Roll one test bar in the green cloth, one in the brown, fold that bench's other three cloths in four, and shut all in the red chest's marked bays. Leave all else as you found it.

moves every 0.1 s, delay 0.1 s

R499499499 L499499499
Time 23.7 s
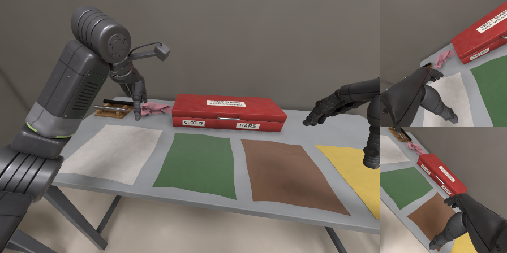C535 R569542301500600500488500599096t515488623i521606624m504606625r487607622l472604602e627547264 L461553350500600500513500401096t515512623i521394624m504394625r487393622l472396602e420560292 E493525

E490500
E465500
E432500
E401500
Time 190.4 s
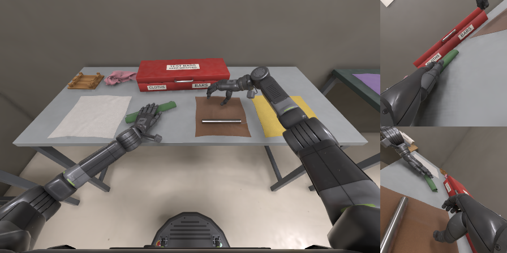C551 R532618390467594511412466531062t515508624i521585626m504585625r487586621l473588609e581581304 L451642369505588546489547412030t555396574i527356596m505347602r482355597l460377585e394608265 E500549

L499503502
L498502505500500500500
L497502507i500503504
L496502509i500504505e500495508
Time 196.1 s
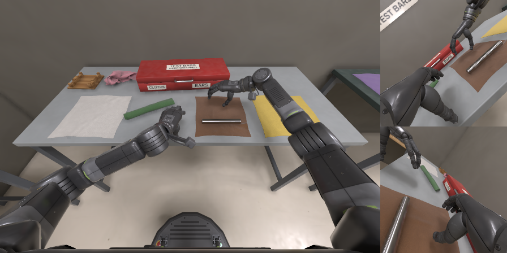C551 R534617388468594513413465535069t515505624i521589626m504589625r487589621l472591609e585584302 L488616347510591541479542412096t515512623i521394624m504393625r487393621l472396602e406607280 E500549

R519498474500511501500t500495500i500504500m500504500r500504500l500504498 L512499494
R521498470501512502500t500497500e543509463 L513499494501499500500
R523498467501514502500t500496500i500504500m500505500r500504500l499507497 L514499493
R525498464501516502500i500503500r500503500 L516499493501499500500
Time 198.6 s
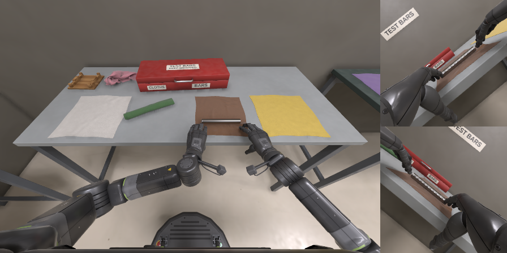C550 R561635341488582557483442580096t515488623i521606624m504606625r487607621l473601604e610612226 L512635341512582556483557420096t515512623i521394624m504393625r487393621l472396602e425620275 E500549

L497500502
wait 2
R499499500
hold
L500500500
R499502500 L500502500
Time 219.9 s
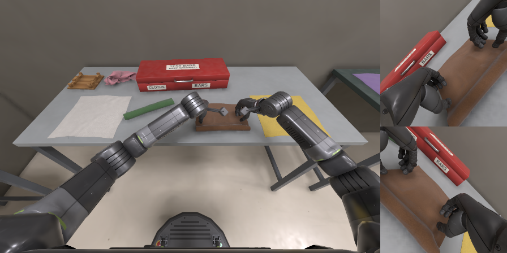C551 R560627370497599513474487596023t515528624i521565626m504566625r487566622l472568609e609596275 L513626369502599512475513404038t515479624i521427625m504427625r487426622l473424609e440601298 E500549

R499498504504500501500t500489500i500511500m500511500r500511500l500511500 L499498503504500499500t500506500m500494500l500494500
R500494502504500501500t500488500i500512500m500512500r500512500l501511500 L498494503504500499500
R500488501504500501500l501508500 L498489502504500499500i500498500
R501482501504500501500l500503500 L497483501504500499500r500499500
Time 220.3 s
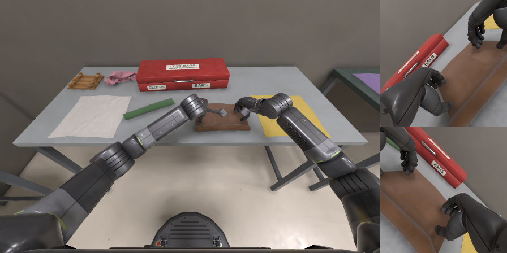C551 R560626372496598518474481595043t515518624i521576626m504576625r487577622l472579609e609597274 L513625370504598518475518405049t515485624i521422625m504421625r487421622l473418609e439601298 E500549

R501479501504500501500 L497479501504500499500e495493505
R501481500 L497481500503500499500
R500486500501500500500 L498486500
R499492500501500500500 L498492500
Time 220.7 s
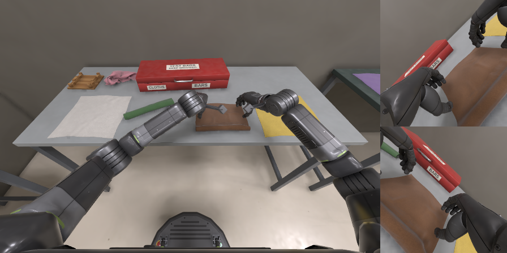C551 R561618373494597523474476594050t515515624i521579626m504579625r487580622l472582609e610595274 L512618371505597523475524406050t515486624i521421625m504420625r487420622l472418609e437599299 E500549

hold
hold
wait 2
L499499498
R499498497 L499498497
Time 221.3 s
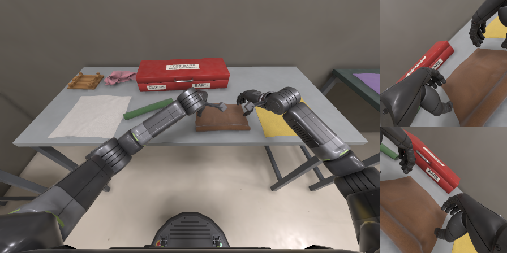C551 R561616373494597524474475593050t515515624i521579626m504579625r487580622l472582609e611595274 L512616371505597523475524406050t515486624i521421625m504420625r487420622l472418609e437599299 E500549

hold
R499498498
hold
hold
R497499495501499500500 L496497500501503499500
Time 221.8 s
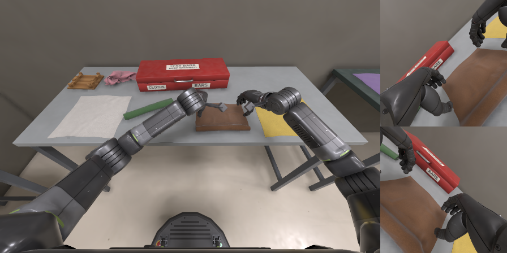C551 R561616373494597524474475593050t515515624i521579626m504579625r487580622l472582609e611595274 L512616371505597523475524406050t515486624i521421625m504420625r487420622l472418609e437599299 E500549

R495498490502498501500 L491495501501506499500
R493498484503497501500e509499487 L484494502501510499500
R491498479504496502500e511499483 L480492503501514499500
R489499474505496502500e512501479 L476491504501517499500
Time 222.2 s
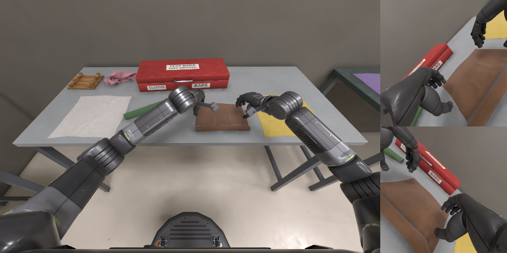C551 R559616368492596527471472592050t515515624i521579626m504579625r487580622l472582609e613595271 L508614372509597524465525410050t515486624i521421625m504420625r487420622l473418609e432599299 E500549

R488499473506495502500 L474492505501518499500
R490499474505495502500 L475493505501518498500
R491500475504495502500 L476495505501518498500
R492502478504495502500 L478498505501517499500
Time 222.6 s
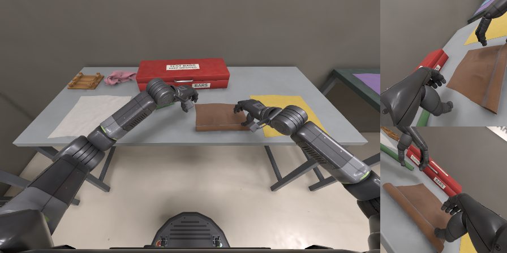C551 R554616356486593534465463586050t515515624i521579626m504579625r487580622l472582609e619595259 L497611375517596521440528425050t515486624i521421625m504420625r487420622l473418609e416593298 E500549

R493504479503496502500 L479500505502516499500
R494508479503496501500 L478502505502517498500
R493510478503495501500 L477503505501518498500
R494513478503495502500 L478504505501518498500
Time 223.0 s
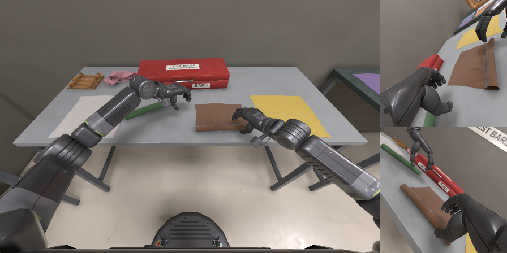C551 R552619348482591538461458582050t515515624i521579626m504579625r487580622l472582609e622595253 L489612377523595519425530441050t515486624i521421625m504420625r487420622l473418609e410591297 E500549

R495514479503495502500 L479504505501517498500
R495514481503496501500 L481503505501515498500
R496512485502497501500 L485502504501513498500
R497509489501497501500 L489502502501510498500
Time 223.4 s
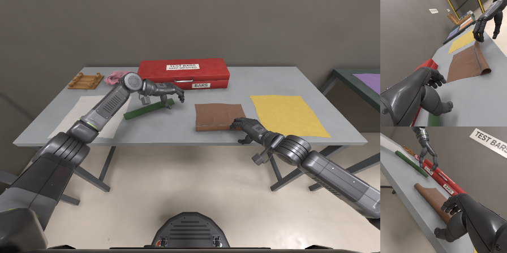C551 R549625340478589540457454578050t515515624i521579626m504579625r487580622l472582609e624595245 L481614379530594514414533460050t515486624i521421625m504420625r487420622l473418609e410589298 E500549

R498505492 L493501501501506499500
L496501500501503500500
R499500498
hold
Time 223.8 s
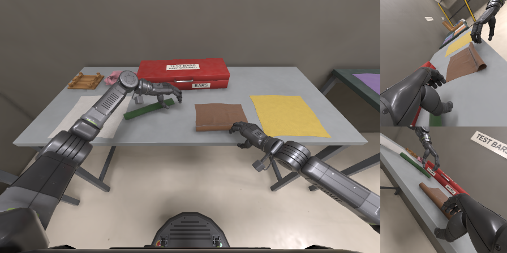C551 R549627338476588540456453577050t515515624i521579626m504579625r487580622l472582609e624595242 L478615380533594512412535468050t515486624i521421625m504420625r487420622l473418609e412589299 E500549

L500499499
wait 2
Rt505502501i500504500m500501500
Rt530517498i501519498m500512502r500505500l500501500
Rt550539486i503543489m500538499r499517500l498508498
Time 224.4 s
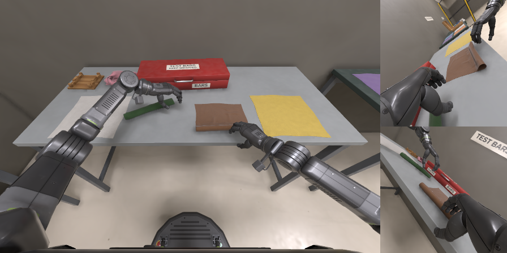C551 R549627338476588540456453577051t519516625i521582626m504580626r487580622l472582609e624595242 L478615380532594512412535468050t515486624i521421625m504420625r487420622l473418609e412589299 E500549

Rt547559468i505551478m500558487r497540494l493520493
Rt517566456i504538477m500554477r496552482l491530485
Rt488554462i503520484m501533479r497538481l492527483
Rt486528479i501509491m501513489l495520483
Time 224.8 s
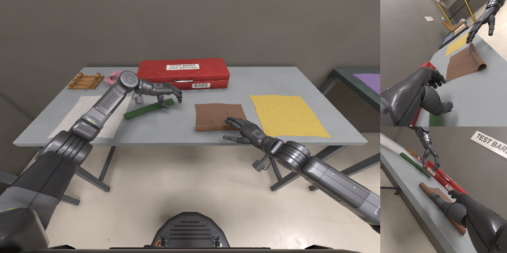C551 R549627338476588540456453577041t572585587i526637603m504644610r484630611l464608599e624595242 L478615380532594512412535468050t515486624i521421625m504420625r487420622l473418609e412589299 E500549

Rt492509494m500505495r499509491l497510490
Rt495502500l498505495
R497502501i500501499r500505496
R492507505501499500500r500502498
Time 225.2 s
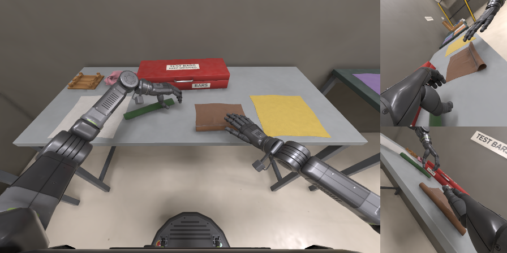C551 R549627338476588540456453577030t558603574i527643597m504653603r482644599l460623585e624595242 L478615380532594512412535468050t515486624i521421625m504420625r487420622l473418609e412589299 E500549

R486514510501498500500
R482521514500498500500
R482523515500498500500r500499500
R485521512r500503496
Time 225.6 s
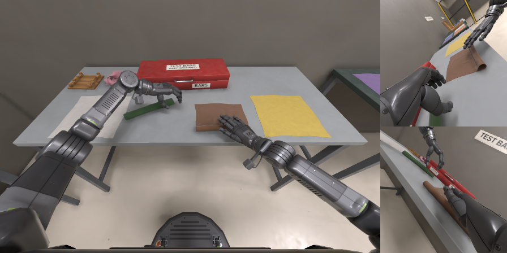C551 R542635343475588540454453575030t556604574i527644597m504653602r483642601l460623585e619601246 L478615380532594512412535468050t515486624i521421625m504420625r487420622l473418609e412589299 E500549

R490516507501499500500
R496512501
R499509499
R499508499
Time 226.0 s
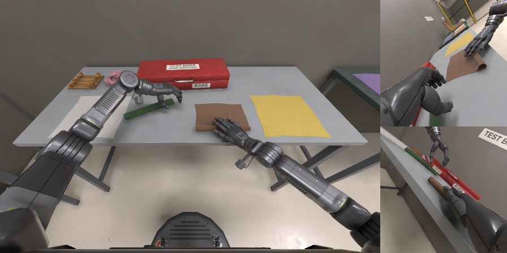C551 R539642345475588540453453574030t556604574i527643597m504653602r483642601l460623585e614606249 L478615380532594512412535468050t515486624i521421625m504420625r487420622l473418609e412589299 E500549

R500506499r500499500
R500504499r499503496
hold
R500504498r499503495
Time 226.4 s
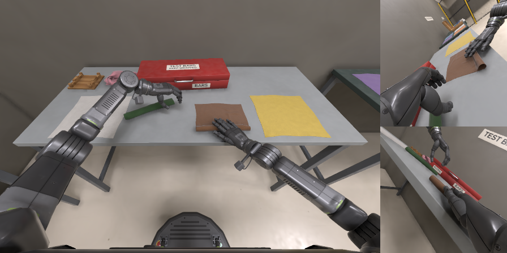C551 R539644346475588541453452574030t556604574i527644596m504653602r482643600l460623585e613607249 L478615380532594512412535468050t515486624i521421625m504420625r487420622l473418609e412589299 E500549

R501503498r500503495
R501503496r500498501
R500502494i500498502r500501497
R501502491r500502496
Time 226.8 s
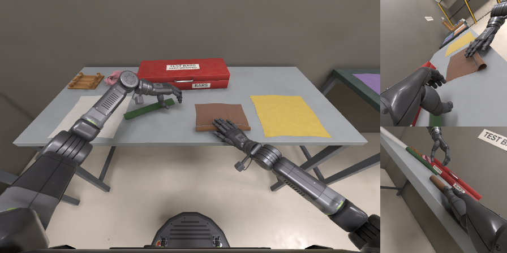C551 R539644345474587541453451574030t556604574i527644596m504653602r482644599l460623585e613607248 L478615380532594512412535468050t515486624i521421625m504420625r487420622l473418609e412589299 E500549

R501502489r500500497
R501501487i501498502r500501496
R501500486
R501500486i501496504r500500501
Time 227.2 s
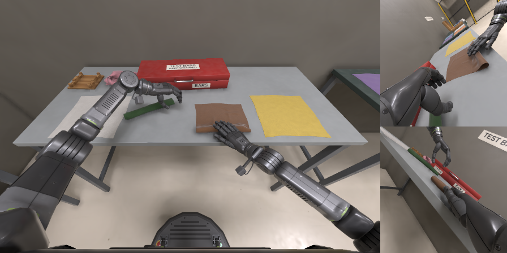C551 R539644341474588541453452574031t556604574i527645594m504653602r482645596l460623585e614607245 L478615380532594512412535468050t515486624i521421625m504420625r487420622l473418609e412589299 E500549

R500500487i500497504
R500500488i500496505r500498504
R500500491i500495506r500500501
R501501493i500495506
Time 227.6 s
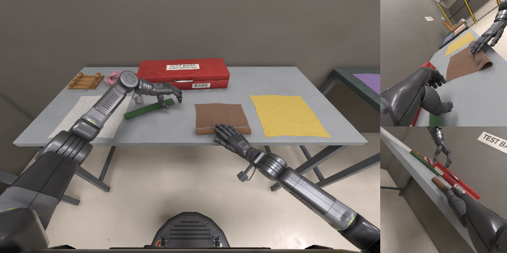C551 R539643336474587541453452574031t556604574i527646594m504653602r482644598l460623585e615607240 L478615380532594512412535468050t515486624i521421625m504420625r487420622l473418609e412589299 E500549

Ri500495506
R500501498i500494507
Ri499494507
hold
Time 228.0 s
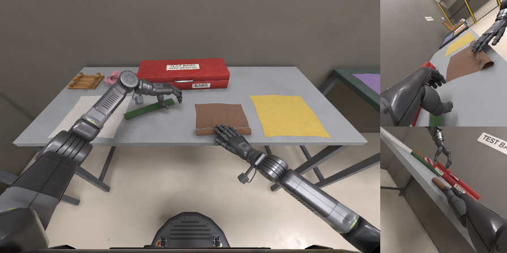C551 R540643335474587541453451574030t556604574i528644596m504653602r482645598l460623585e615607239 L478615380532594512412535468050t515486624i521421625m504420625r487420622l473418609e412589299 E500549

hold
Ri499494506
hold
Ri499494506
hold
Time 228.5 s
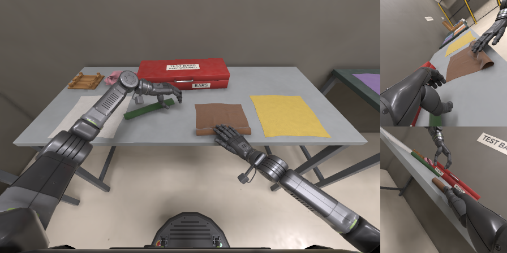C551 R539643335474587541453451573030t556604574i527644596m504653602r482645598l460623585e615607239 L478615380532594512412535468050t515486624i521421625m504420625r487420622l473418609e412589299 E500549

Ri499494507
hold
hold
hold
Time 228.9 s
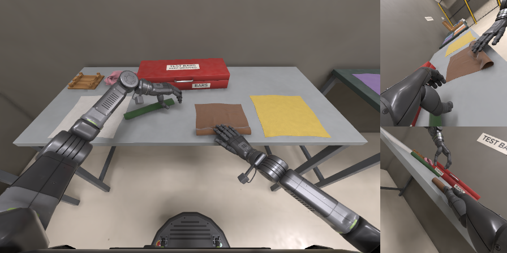C551 R539643335474587541453451573030t556604574i527644597m504653602r482645598l460623585e615607239 L478615380532594512412535468050t515486624i521421625m504420625r487420622l473418609e412589299 E500549

hold
R501502501
R500503504
R500503506
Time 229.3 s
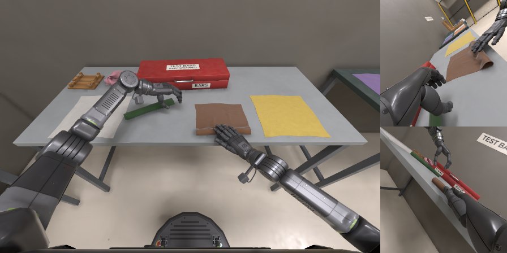C550 R540643335474587541453451573030t556604574i527644597m504653602r482645598l460623585e615607239 L478615380532594513412535468050t515486624i521421625m504420625r487420622l473418609e412589299 E500549

R500503507i499494506
R500503508
R500503509i499493507
R500502510
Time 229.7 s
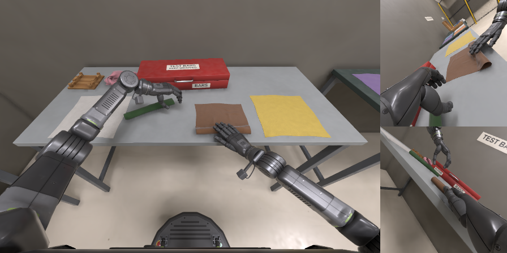C551 R539643339474587541453451573030t556604574i527644596m504653602r482645598l460623585e615607242 L478615380532594512412535468050t515486624i521421625m504420625r487420622l473418609e412589299 E500549

R500503511
R500503511
R500502511
R500502511i500495506
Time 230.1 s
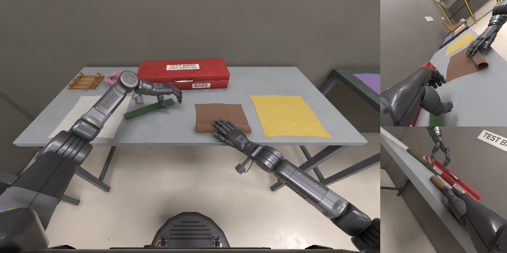C551 R539644344474587541453451574029t556604574i526642598m504653602r482645598l460623585e614607246 L478615380532594512412535468050t515486624i521421625m504420625r487420622l473418609e412589299 E500549

R500502511
R500502510i501496504
R500502510i501496503
R500502509
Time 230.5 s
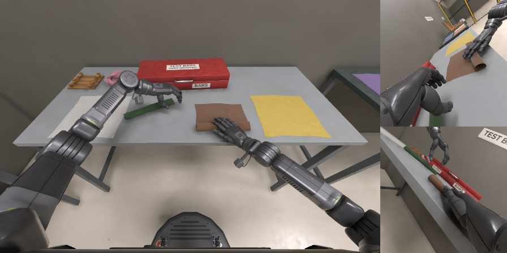C551 R539644349474588541453452574028t556604574i527640600m504653602r482645598l460623585e613607251 L478615380532594512412535468050t515486624i521421625m504420625r487420622l473418609e412589299 E500549

R500502507i500499501
R499500506
R499500504i499501500
R500500502t499500500i500502499
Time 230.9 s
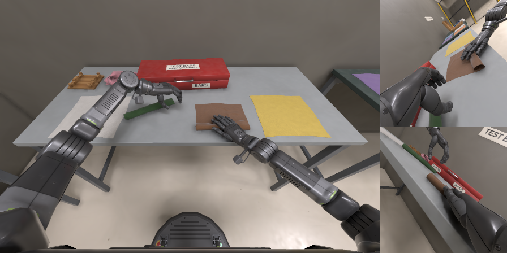C551 R539644352474588541453452574028t556604574i527640600m504653602r482645598l460623585e612607254 L478615380532594512412535468050t515486624i521421625m504420625r487420622l473418609e412589299 E500549

Ri500502499
Ri500501499
hold
hold
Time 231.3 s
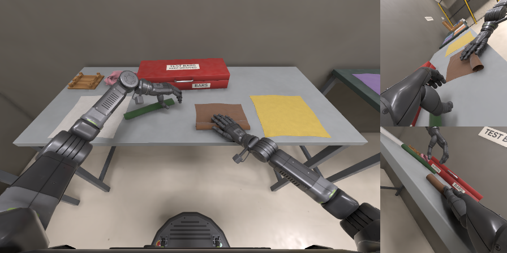C551 R539644353474588541453452574030t555604574i527644596m504653602r482645598l460623585e612607255 L478615380532594512412535468050t515486624i521421625m504420625r487420622l473418609e412589299 E500549

hold
hold
Ri499497503
hold
Ri499499499
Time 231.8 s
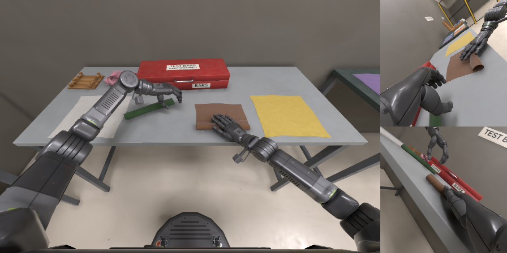C551 R539644353474587541453451574029t555604574i527643598m504653602r482645598l460623585e612607255 L479615380532594512412535468050t515486624i521421625m504420625r487420622l473418609e412589299 E500549

R501504499i500500498
Ri500501497
Ri500499498
R501502499i500502496
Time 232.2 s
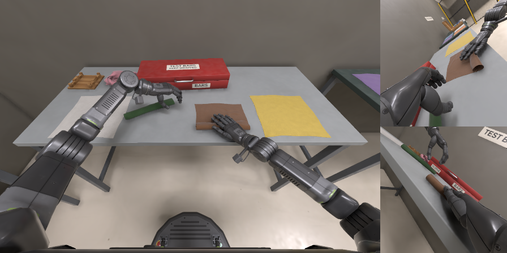C551 R539644353474587541453451574030t555604574i527644597m504653602r482645598l460623585e612607255 L479615380532594512412535468050t515486624i521421625m504420625r487420622l473418609e412589299 E500549

R500497500i500501496
R500490502i500501500
R500487501i500498503
R499487499i500498503
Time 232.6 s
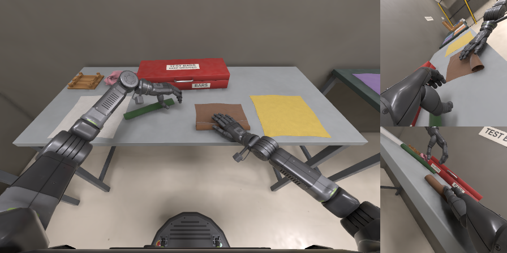C551 R539642353475588540453453574030t555604574i527645595m504653602r482645598l460623585e612606255 L478615380532594512412535468050t515486624i521421625m504420625r487420622l473418609e412589298 E500549

R499490493i500500501
R500494487
R501496480500501500500
R500496477
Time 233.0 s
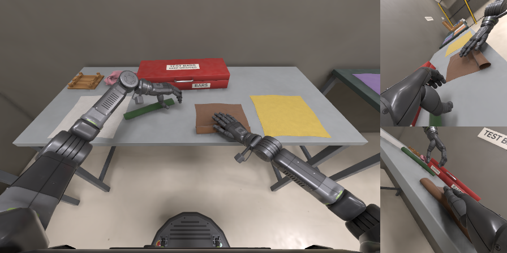C551 R539639349475588540453452574030t555604574i527644596m504653602r482645598l460623585e614605254 L478615380532594512412535468050t515486624i521421625m504420625r487420622l473418609e412589298 E500549

R500497479500501500500
R500499486
R499505493
R499508498
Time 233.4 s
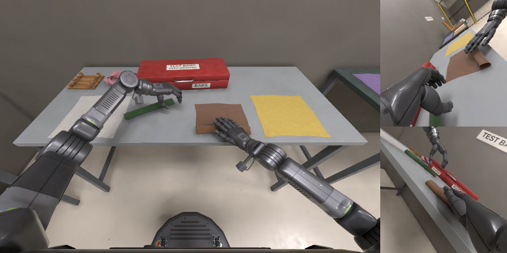C551 R539639342475588541454452575030t555604574i527644597m504653602r482645598l460623585e615606247 L478615380532594512412535468050t515486624i521421625m504420625r487420622l473418609e412589299 E500549

R499510499
R500508499
R500505501
R500501503
